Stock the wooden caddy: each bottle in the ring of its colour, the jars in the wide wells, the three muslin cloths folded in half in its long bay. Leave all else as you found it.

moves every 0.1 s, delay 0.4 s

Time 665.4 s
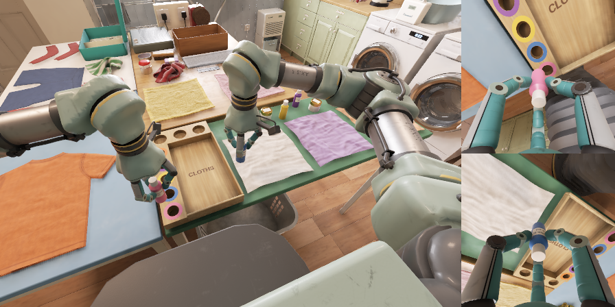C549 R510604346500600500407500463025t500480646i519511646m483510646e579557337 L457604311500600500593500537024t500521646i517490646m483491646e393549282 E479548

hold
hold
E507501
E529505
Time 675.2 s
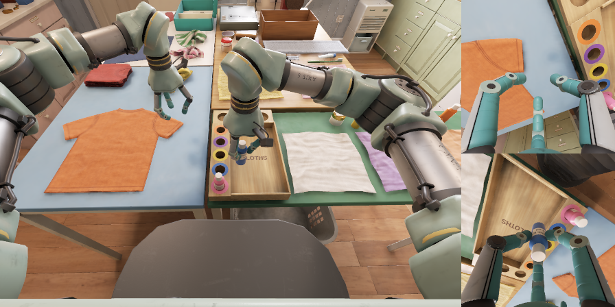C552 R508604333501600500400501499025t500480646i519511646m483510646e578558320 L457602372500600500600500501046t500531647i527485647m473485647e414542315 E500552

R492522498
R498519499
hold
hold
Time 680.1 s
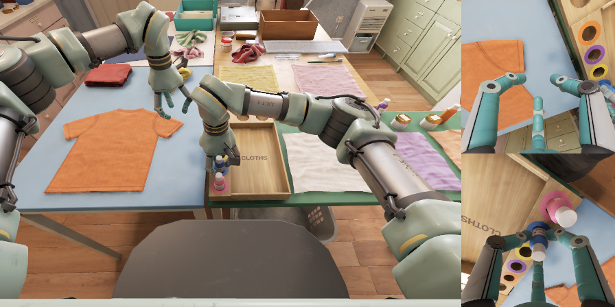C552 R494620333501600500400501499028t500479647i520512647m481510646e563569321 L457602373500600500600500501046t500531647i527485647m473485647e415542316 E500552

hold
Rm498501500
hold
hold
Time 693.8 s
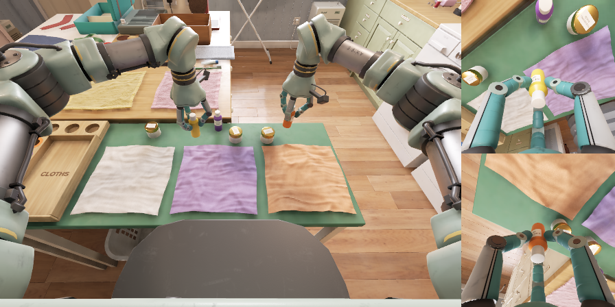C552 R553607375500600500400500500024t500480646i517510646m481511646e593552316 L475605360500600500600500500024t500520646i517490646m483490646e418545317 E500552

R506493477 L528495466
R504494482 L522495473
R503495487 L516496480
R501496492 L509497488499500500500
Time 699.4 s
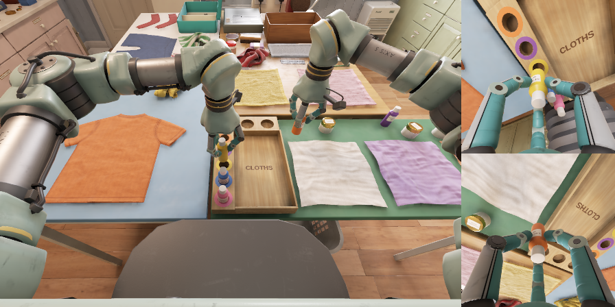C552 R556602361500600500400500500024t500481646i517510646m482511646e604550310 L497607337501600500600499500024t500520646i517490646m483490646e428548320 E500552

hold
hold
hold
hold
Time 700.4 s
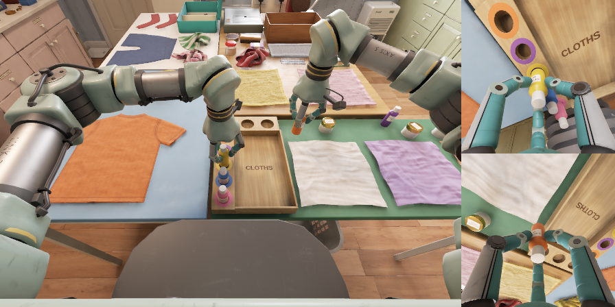C552 R556602361500600500400500500024t500481646i517510646m482511646e604550310 L497613337502600500600498500024t500520646i517490646m483490646e428553320 E500552

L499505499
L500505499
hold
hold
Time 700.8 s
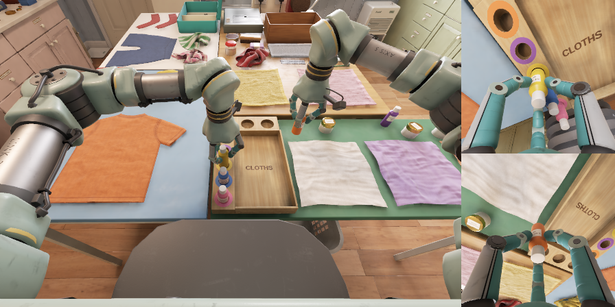C552 R556602361500600500400500500024t500481646i517510646m482511646e604550310 L497614337502600500600498500024t500520646i517490646m483490646e427554320 E500552

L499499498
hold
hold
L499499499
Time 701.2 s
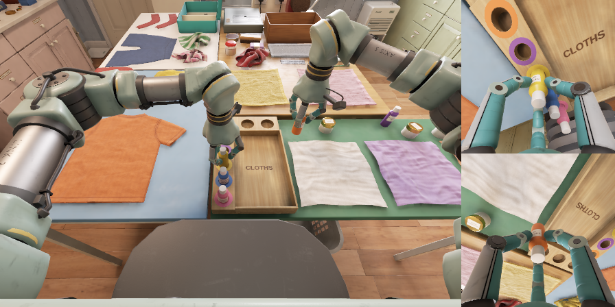C552 R556602361500600500400500500024t500481646i517510646m482511646e604550310 L497616337502600500600498500024t500520646i517490646m483490646e428555320 E500552

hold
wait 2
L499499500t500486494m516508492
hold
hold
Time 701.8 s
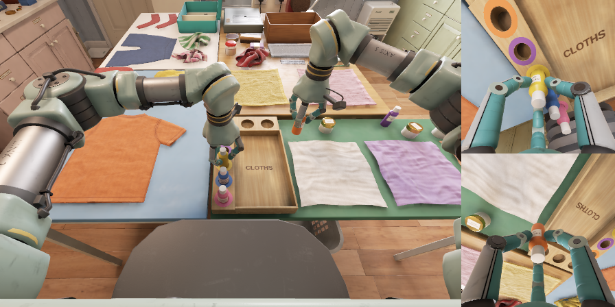C552 R556602361500600500400500500024t500481646i517510646m482511646e604550310 L497616337502600500600498500024t500520646i517490646m483490646e427555320 E500552

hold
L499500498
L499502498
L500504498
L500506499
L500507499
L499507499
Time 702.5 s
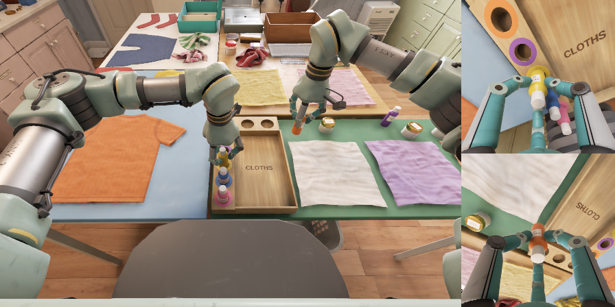C552 R556602361500600500400500500024t500481646i517510646m482511646e604550310 L497617337502600500600498500024t500520646i518490646m483490646e427555320 E500552

L499505499
L499504499
hold
hold
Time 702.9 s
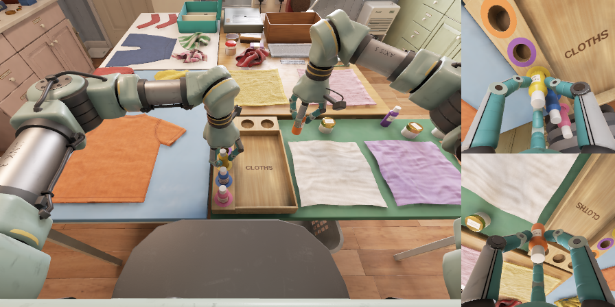C552 R556602361500600500400500500024t500481646i517510646m482511646e604550310 L497619337502600500600498500024t500520646i518490646m483490646e428557320 E500552

hold
Lt500493497i492505497m508505496
Lt500499500i499500500m501500500
Lt500502500i501499500m499499500
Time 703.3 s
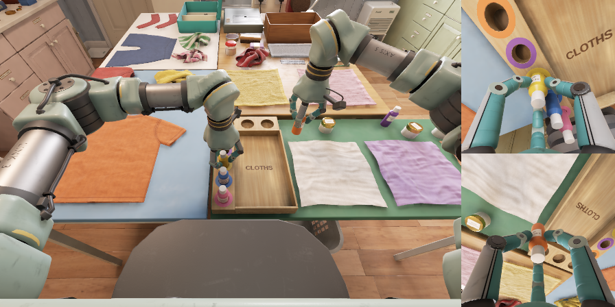C552 R556602361500600500400500500024t500481646i517510646m482511646e604550310 L497620337502600500600498500024t500520646i518490646m483490646e428558320 E500552

Lt500503500i502499500m498499500
Lt500504500i503498500m497498500
Lt500508500i507496500m492496500
Lm493496500
Lt500504500
Lm498499500
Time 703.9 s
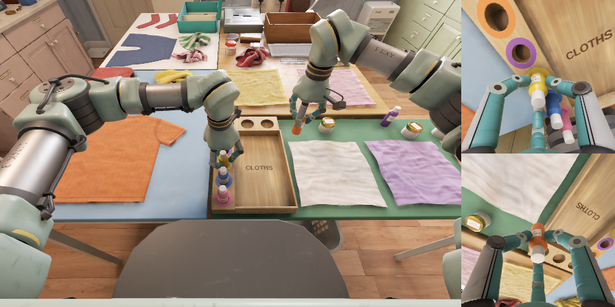C552 R556602361500600500400500500024t500481646i517510646m482511646e604550310 L497620337502600500600498500028t500523647i520489647m481489647e428558320 E500552

hold
hold
hold
L500491498
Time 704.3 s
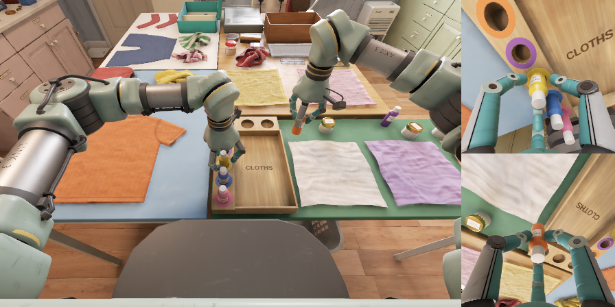C552 R556602361500600500400500500024t500481646i517510646m482511646e604550310 L497621337502600500600498500043t500530647i526485647m475485647e428558320 E500552

L500482498
L500467498
L499457499
L495454502
L489458507e495476499
L479470515
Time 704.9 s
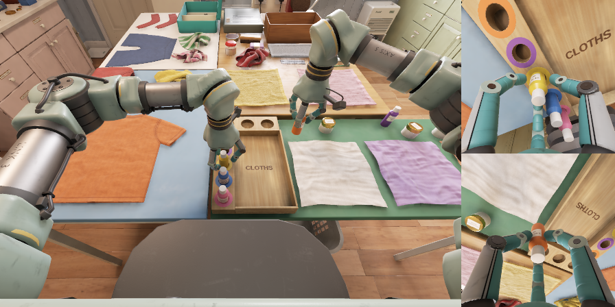C552 R556602361500600500400500500024t500481646i517510646m482511646e604550310 L497619337502600500600498500044t500530647i526485647m474485647e428557320 E500552

L469482523
L461492529500500501500
L458496532
L457498533
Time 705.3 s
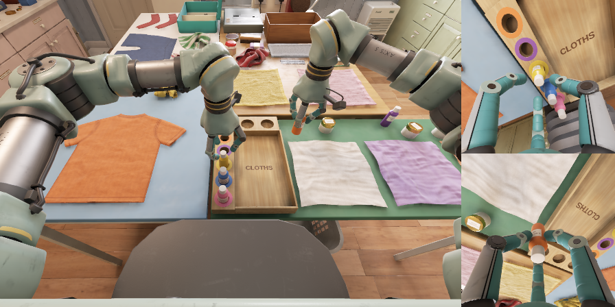C552 R556602361500600500400500500024t500481646i517510646m482511646e604550310 L496606338502600500600498500044t500530647i526485647m474485647e427548320 E500552

R498498499 L457499534
R493498499 L457499534
R485499500 L456499534
R472500501 L456499533500500501500
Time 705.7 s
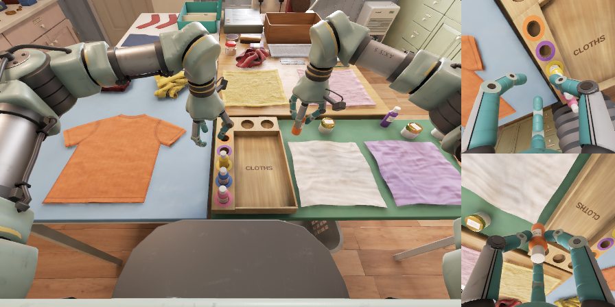C552 R556603361500600500400500500024t500481646i517510646m482511646e604551310 L486602346502600500600498500044t500530647i526485647m474485647e420545318 E500552

R461500501 L456499533
R453500502 L457499533
R451500502501500500500 L457498533
R450500502 L460498531
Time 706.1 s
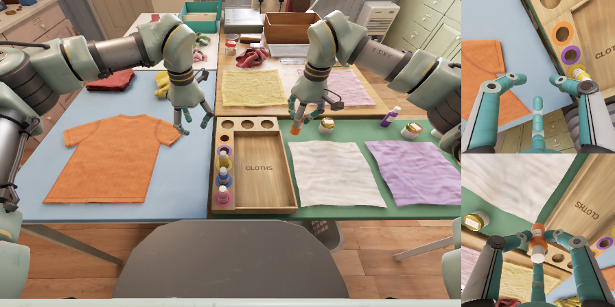C552 R555602362500600500400500500024t500481646i517510646m482511646e603551311 L472602357502600500600498500044t500530647i526485647m474485647e414543316 E500552

R450500502 L464498527
R450500502501500501500 L473498521501501501500
R450501502 L480499514
R450501502 L489499508
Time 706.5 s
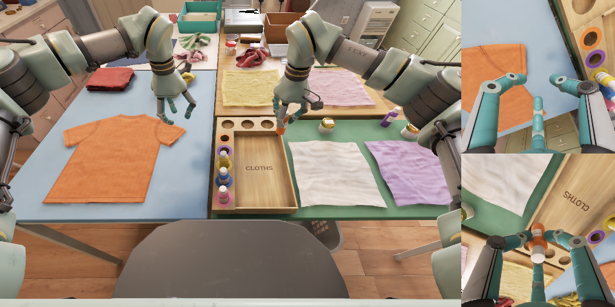C552 R542603362501600500400501500024t500481646i517510646m482511646e594551315 L459602368501600499600499500044t500530647i526485647m474485647e412542314 E500552

R450500502
R451500502 L498498500
R451500502
R453503502501500501500
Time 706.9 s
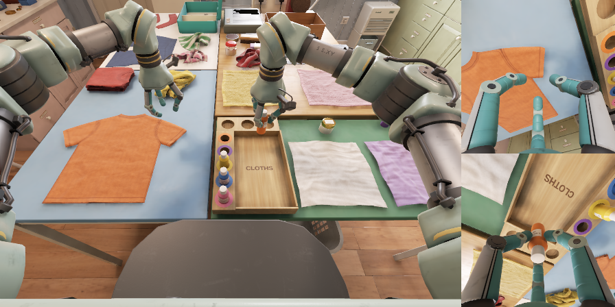C552 R526604363500600501400500500024t500481646i517510646m482511646e582552320 L449602376501600500600499500044t500530647i526485647m474485647e413541315 E500552

R457506502
R469514501
R482521500501499500500
R493523499
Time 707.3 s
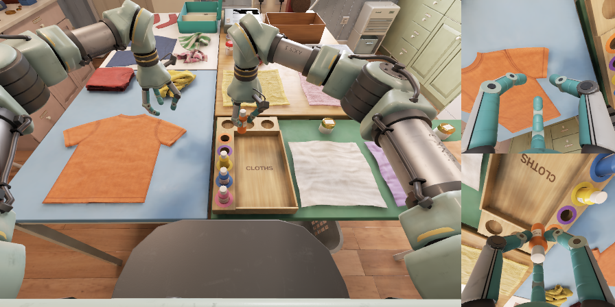C552 R510604364500600501400500500024t500481646i517510646m482511646e567552322 L447602377500600500600500499044t500530647i526485647m474485647e413541315 E500552

R499520499
hold
R501505498
hold
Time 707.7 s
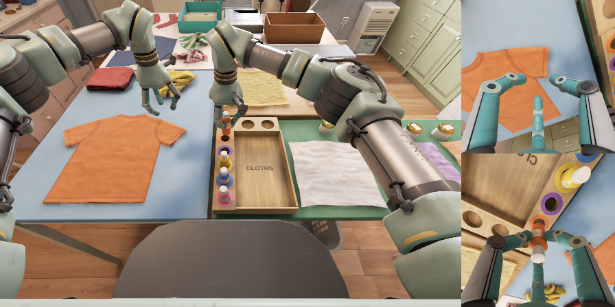C552 R499608365499600501400499500024t500481646i517510646m482511646e556554323 L447602377500600500600500499044t500530647i526485647m474485647e413541315 E500552

hold
hold
hold
hold
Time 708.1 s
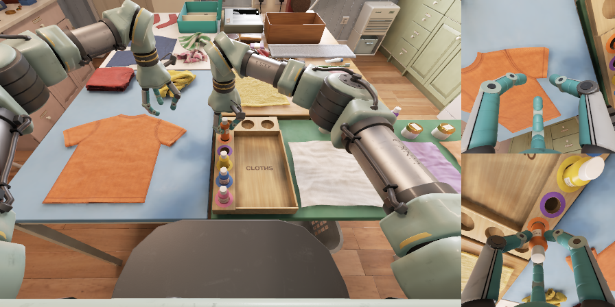C552 R498613365500600502400500500024t500481646i517510646m482511646e555557322 L447602377500600500600500499044t500530647i526485647m474485647e413541315 E500552

R502498499 L502498498
L503498498
hold
R502498499
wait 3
R501499498
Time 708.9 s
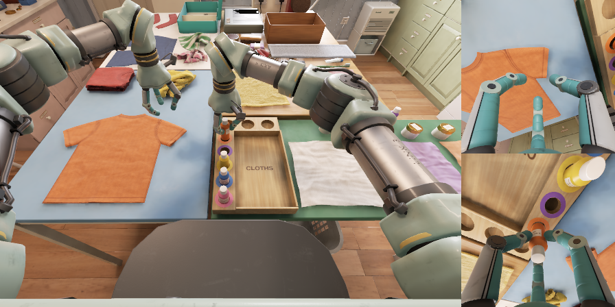C552 R498614365500600502400500500024t500481646i517510646m482511646e556557322 L448602377500600500600500499044t500530647i526485647m474485647e413541315 E500552

R500500499
R500501499
R500502499
R500503498
R501503498
R501504498
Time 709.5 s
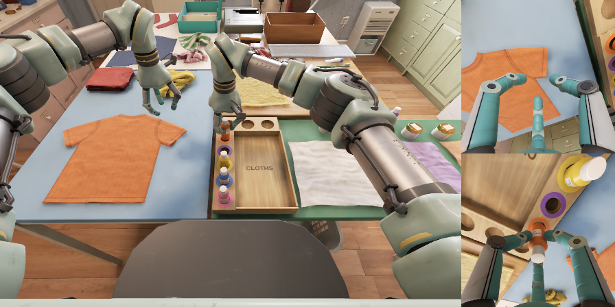C552 R498614366500600502400500500024t500481646i517510646m482511646e556557322 L448602377500600500600500499044t500530647i526485647m474485647e413541315 E500552

R501504499
hold
hold
hold
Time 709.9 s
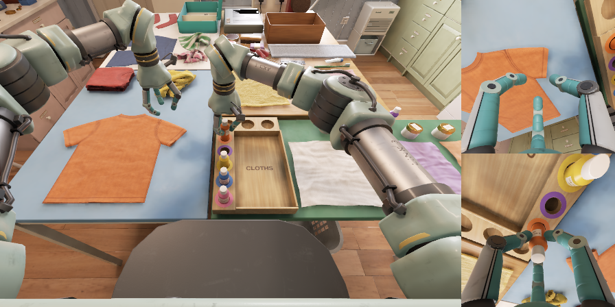C552 R498615366500600502400500500024t500481646i517510646m482511646e555558322 L448602377500600500600500499044t500530647i526485647m474485647e413541315 E500552

R501499498
hold
hold
R502500498
R501502499
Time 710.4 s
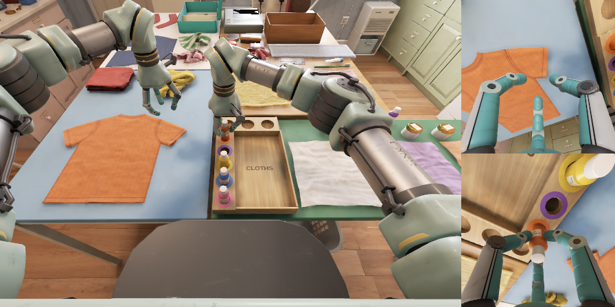C552 R498616366500600502400500500024t500481646i517510646m482511646e555559322 L448602377500600500600500499044t500530647i526485647m474485647e413541315 E500552

R501505499
R501507499
R501508498
R501507498
R501505499
R501503499t499512495i485492493m517492491
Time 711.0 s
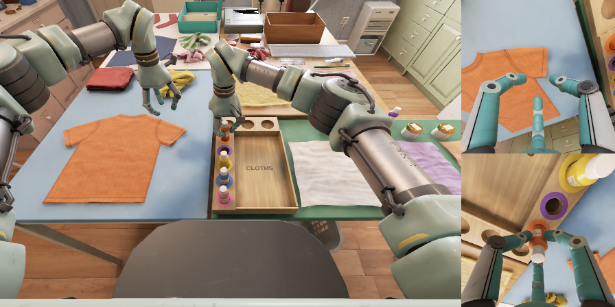C552 R498617366500600502400500500024t500481646i517510646m482511646e555560322 L448602377500600500600500499044t500530647i526485647m474485647e413541315 E500552

R501502499
hold
hold
hold
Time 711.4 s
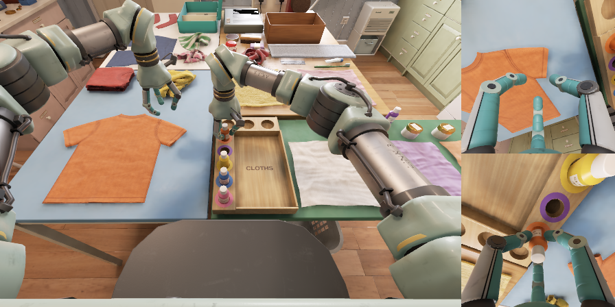C552 R498620365500600502400500500024t500481646i517510646m482511646e555562322 L448602377500600500600500499044t500530647i526485647m474485647e413541315 E500552

Rt499509496i488494494m512492494
Rt500503499i496498498m504497498
Rt500499500i501500500m499500500
Rt500498500i502501500m498501500
Rt500497500i503502500m498502500
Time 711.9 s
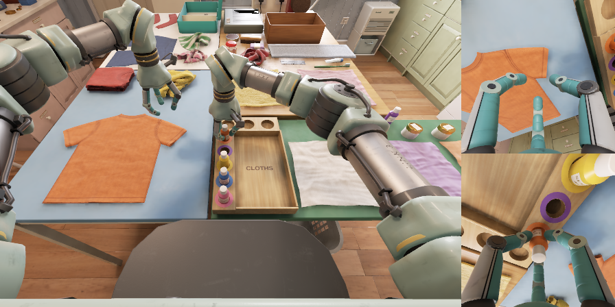C552 R498621366500600502400500500024t500481646i517510647m482511646e555562322 L448602377500600500600500499044t500530647i526485647m474485647e413541315 E500552

Rt500496500i503502500m497502500
Rt500492500i507504500m493504500
Rm494503500
Rm497501501
Rt500498500
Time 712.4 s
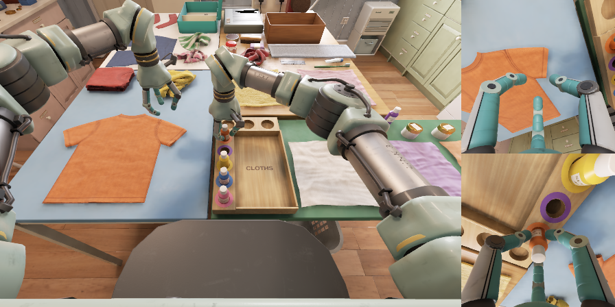C552 R498621366500600502400500500029t500478646i520511647m480513646e555562322 L448602377500600500600500499044t500530647i526485647m474485647e413541315 E500552

Rm500499500
hold
hold
R501492498
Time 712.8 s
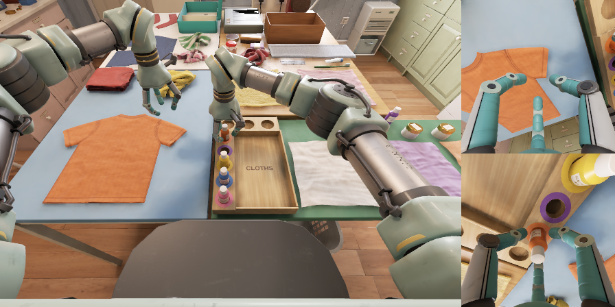C552 R498621366500600502400500500044t500470646i526515647m474516646e555562322 L448602377500600500600500499044t500530647i526485647m474485647e413541315 E500552

R501485498
R501474499
R501466499e497483502
R501460499
R503459499
R510464501
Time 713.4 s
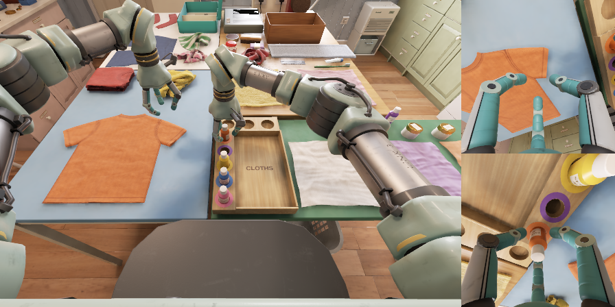C552 R498619365500600502400500500044t500470647i526515647m474515646e555561322 L448602377500600500600500499044t500530647i526485647m474485647e413541315 E500552

R518473504499501500500
R525485507498501500500
R529492509
R526497508
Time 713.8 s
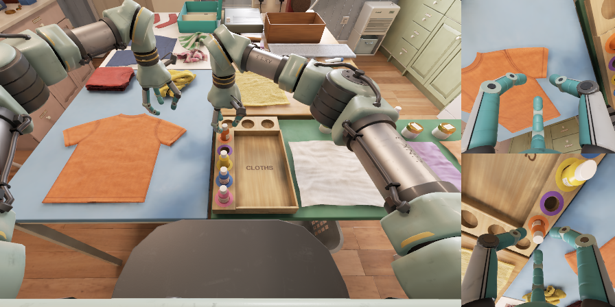C552 R498608366500600502400500500044t500470647i526515647m474515646e555554323 L448602377500600500600500499044t500530647i526485647m474485647e413541315 E500552

R520498505499500500500
R512498502
hold
hold
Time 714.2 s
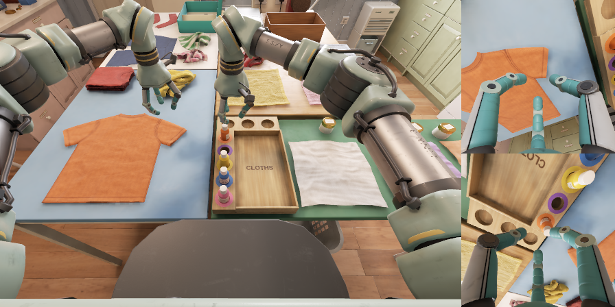C552 R504602368500600501400500500044t500470647i526515647m474515646e559550323 L448601377500600500600500499044t500530647i526485647m474485647e413541315 E500552

hold
hold
B500496500
B500490500
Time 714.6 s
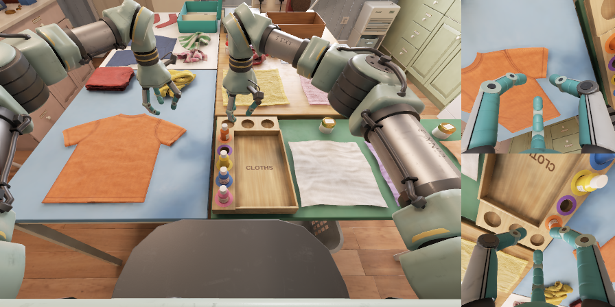C552 R509601369500600500400500500044t500470647i526515647m474515646e562549323 L448601377500600500600500499044t500530647i526485647m474485647e413541315 E500552

B500482500
B500474500
B501467500
B501461500
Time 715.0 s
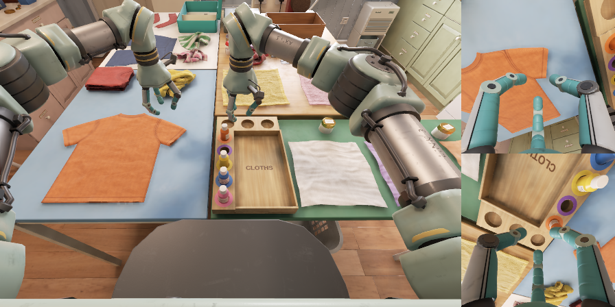C552 R509601370500600500400500500044t500470647i526515647m474515646e563549323 L448602377501600500600499499044t500530647i526485647m474485647e414541315 E500552

B501455500
B500449500
B500443501
B501439501
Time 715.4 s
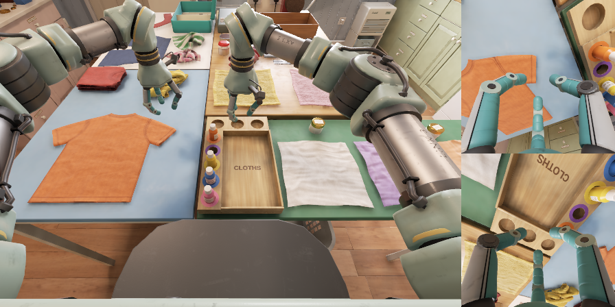C552 R510601370500600500400500500044t500470647i526515647m474515646e561549323 L449601377500600500600500499044t500530647i526485647m474485647e412541315 E500552

B501435500
B501432500
B501429500
B501428500
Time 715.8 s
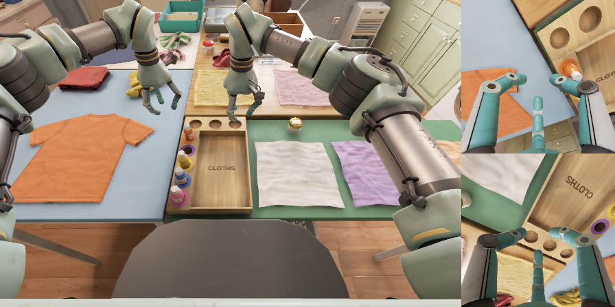C552 R510601369500600500400500500044t500470647i526515647m474515646e560549323 L448602377500600500600500499044t500530647i526485647m474485647e411541315 E500552

B500427500
B500427501
B501427501
B501429500
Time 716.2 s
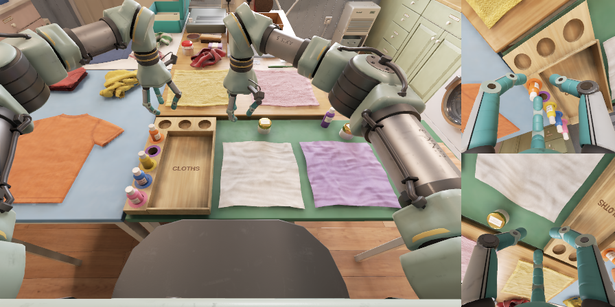C552 R509601370500600500400500500044t500470647i526515647m474515646e559549323 L448601377500600500600500499044t500530647i526485647m474485647e410541315 E500552

B501431500
B501434500
B501438500
B500442500
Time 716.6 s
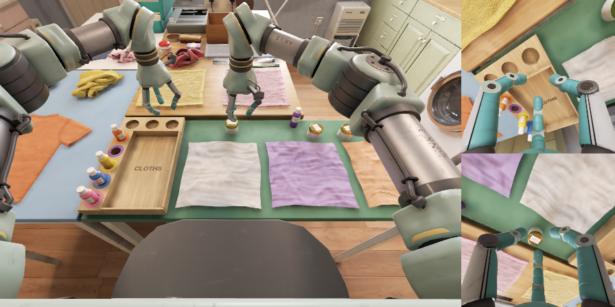C552 R509601370500600500400500500044t500470647i526515647m474515646e558549323 L448601377500600500600500499044t500530647i526485647m474485647e409541315 E500552

B500447500
B501453500
B501459500
B500465501
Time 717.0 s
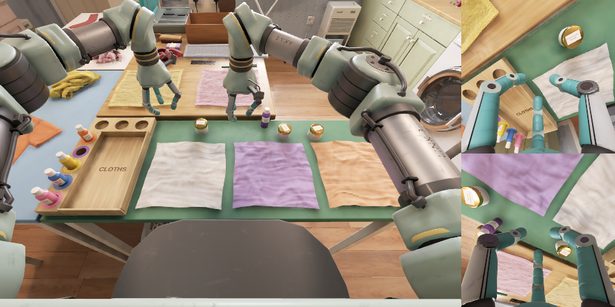C552 R509602369500600500400500500044t500470647i526515647m474515646e558549323 L448601377500600500600500499044t500530647i526485647m474485647e409541315 E500552

B500472501
B500480500
B500487500
B500494500
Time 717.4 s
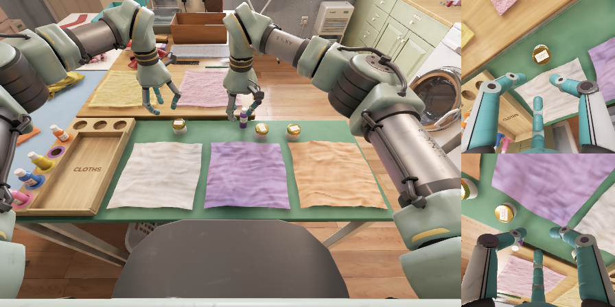C552 R509601370499600500400499500044t500470647i526515647m474515646e559549323 L448601377500600500600500499044t500530647i526485647m474485647e411541315 E500552

B502491498
B504479493
B507464489
B509452485
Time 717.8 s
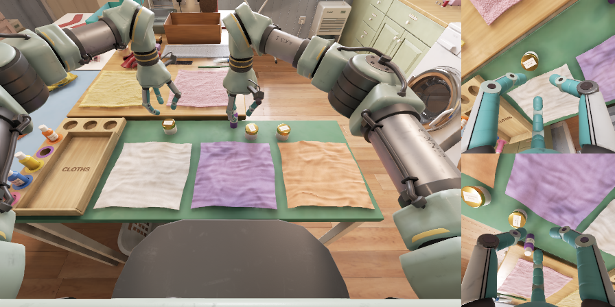C552 R509601370499600500400499500044t500470647i526515647m474515646e561549323 L447601377500600500600500499044t500530647i526485647m474485647e412541315 E500552

B510445482
B510445482
B509452485
B507464489
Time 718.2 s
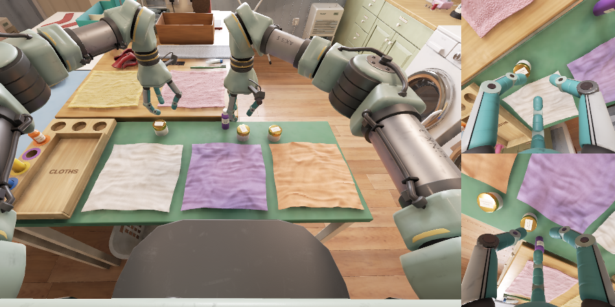C552 R511601370501600500400501500044t500470647i526515647m474515646e563549323 L450602378501600500600499499044t500530647i526485647m474485647e414541314 E500552

B504479494
hold
hold
hold
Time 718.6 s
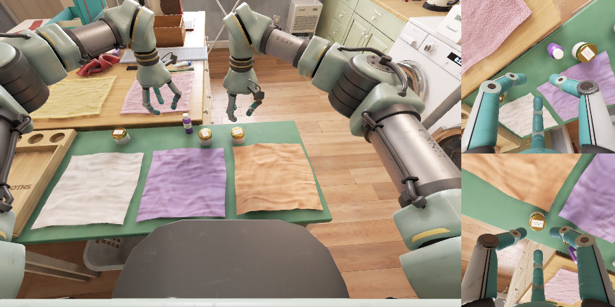C552 R508602369499600500400499500044t500470647i526515647m474515646e557549322 L447601377499600500600501499044t500530647i526485647m474485647e408541313 E500552

hold
hold
hold
hold
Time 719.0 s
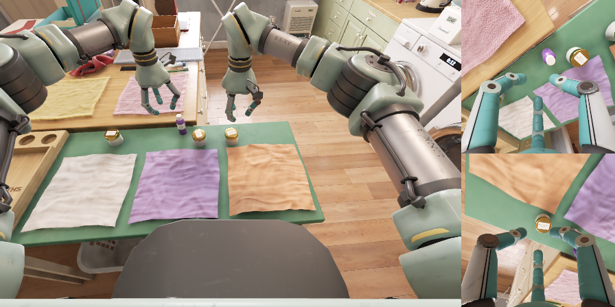C552 R509601369500600500400500500044t500470647i526515647m474515646e562549323 L447601377500600500600500499044t500530647i526485647m474485647e413541315 E500552

hold
hold
R498502499500499500500t500492500i506504500m493504500 L503501499500499500500
R497507499500498500500t500488500i510506500m489506500 L508504501500498500500
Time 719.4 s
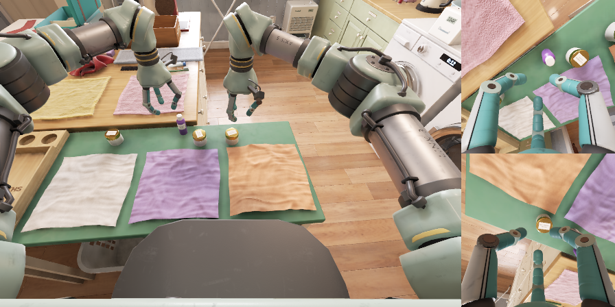C552 R509602370500600500400500500044t500470647i526515647m474515646e562549323 L448601377500600500600500499044t500530647i526485647m474485647e413541315 E500552

R494514500500497500500 L515508503500497500500
R491520500500496500500 L520511505500496500500
R490524500501495500500 L522514506500495500500
R490526500501495500500 L521516506500494500500
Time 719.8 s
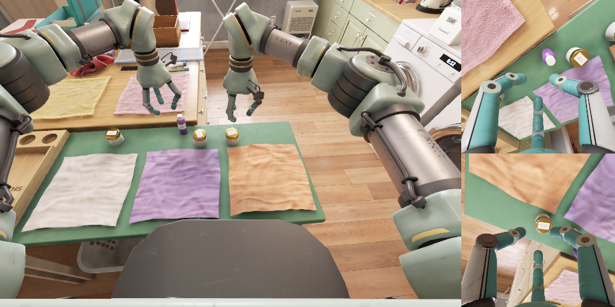C552 R509602370500600500400500500051t500466647i529517647m471517646e562549323 L448602377500600500600500500044t500530647i526485647m474485647e414541315 E500552

R493527500501496500500 L516519504
R496528499 L511523502
R498529499500499500500 L505525500
R500528498 L503527499
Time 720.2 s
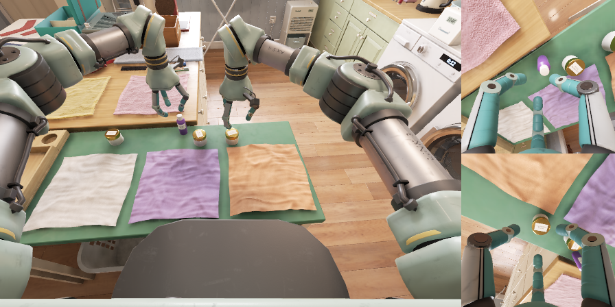C552 R506608370500600500400500495068t500458647i536521647m464521646e559552323 L454606379500600500600500504044t500530647i526485647m474485647e418543317 E500552

R500526498 L502526498
R501524498 L501523498
R501518499 L501518498
R501513499 L500512498
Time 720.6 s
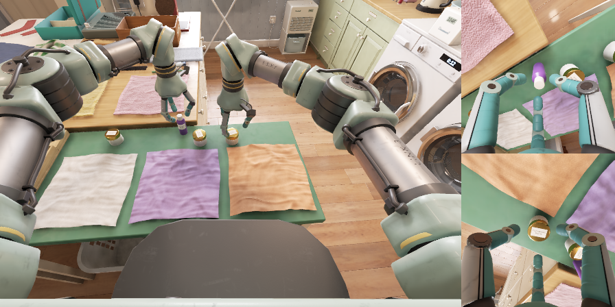C552 R504618370500600500400500493068t500458647i536521647m463521646e557558322 L457613380500600500600500507044t500530647i526485647m474485647e422548318 E500552

L500507498
hold
R501500498
hold
